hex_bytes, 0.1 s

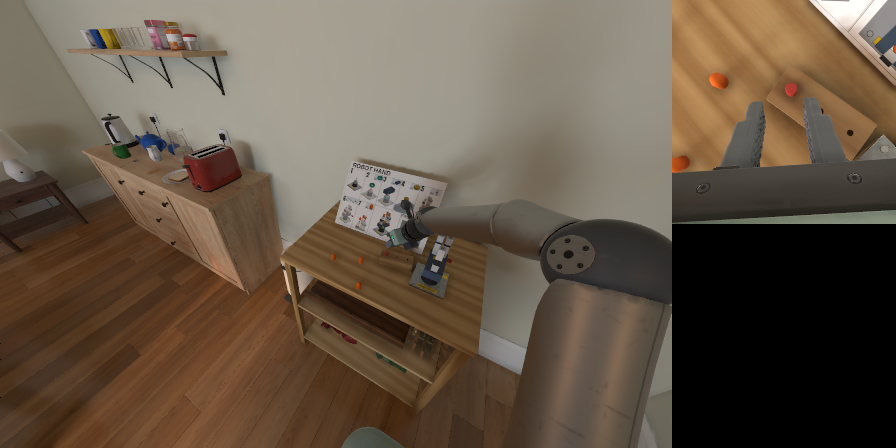R 206 556 582, -20 85 49, 93 2 36, 30. Base. Camera 1486, 0 63 78, 100 0 0

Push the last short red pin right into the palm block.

81280E86F7E97E681DBAD800800800
